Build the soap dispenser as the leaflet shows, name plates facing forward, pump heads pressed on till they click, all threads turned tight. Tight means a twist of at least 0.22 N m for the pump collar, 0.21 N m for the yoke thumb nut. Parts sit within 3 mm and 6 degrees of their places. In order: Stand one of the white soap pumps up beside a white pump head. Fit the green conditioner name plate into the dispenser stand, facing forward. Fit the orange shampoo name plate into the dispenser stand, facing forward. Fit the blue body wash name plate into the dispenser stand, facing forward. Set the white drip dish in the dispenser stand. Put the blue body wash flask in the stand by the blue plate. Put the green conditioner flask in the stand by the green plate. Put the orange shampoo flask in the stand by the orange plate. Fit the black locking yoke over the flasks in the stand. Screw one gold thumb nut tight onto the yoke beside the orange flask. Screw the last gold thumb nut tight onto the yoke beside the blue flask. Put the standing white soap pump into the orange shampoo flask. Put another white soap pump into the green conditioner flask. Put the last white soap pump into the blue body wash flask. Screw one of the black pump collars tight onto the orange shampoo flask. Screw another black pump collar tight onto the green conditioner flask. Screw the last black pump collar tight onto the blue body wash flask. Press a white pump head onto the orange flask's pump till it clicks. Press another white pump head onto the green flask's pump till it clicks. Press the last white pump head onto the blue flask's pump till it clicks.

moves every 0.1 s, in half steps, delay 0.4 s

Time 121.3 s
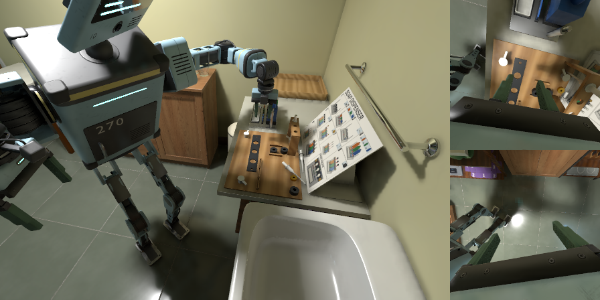C539 R408587321515599501505500400110e331558300 L546625462501600501598499480048e508567526

L488558472
L493538482
L497520492
hold
L500502500
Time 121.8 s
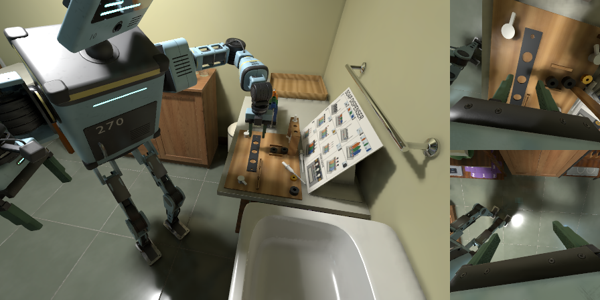C539 R408587321515599501505500400110e331558300 L540641447500600501598500480048e518565515

hold
hold
hold
L500502500
L500506500
L500510500
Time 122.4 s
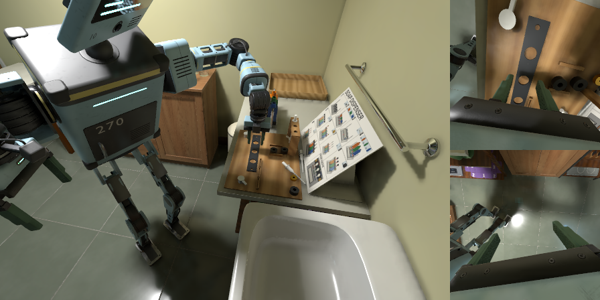C539 R408587321515599501505500400110e331558300 L539645445501600500598499480048e519565514

L501512501
L501512501
L500512500
L499510499
L500510500
L500512500
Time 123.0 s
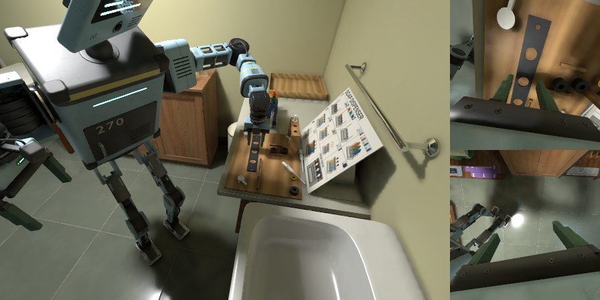C539 R408587321515599501505500400110e330558300 L539648445501600500598499480048e519565513

L500512500
L500512500e506494494
L500512500e504492496
L500510500e504492496
L500510500
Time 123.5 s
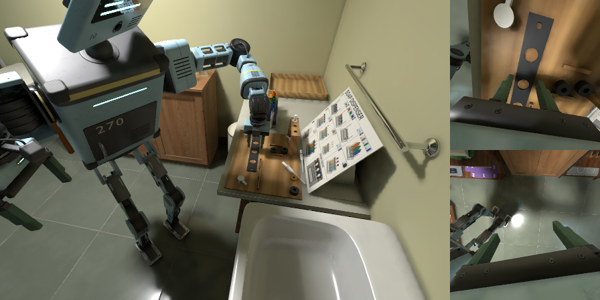C539 R408587321515599501505500400110e330558300 L539651445501600500598499480048e520565512

L500510500
L499510501
L500506500
hold
hold
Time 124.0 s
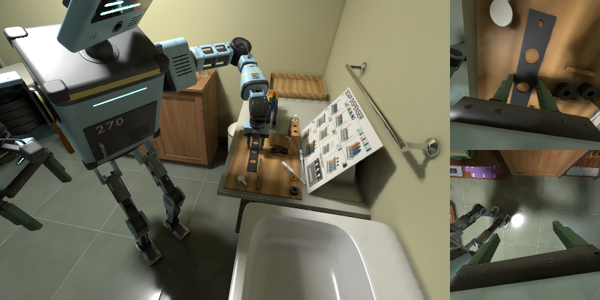C539 R408587321515599501505500400110e330557300 L539654445501600500598499480048e521564510

L500500500
hold
L500500500500500500487
hold
hold
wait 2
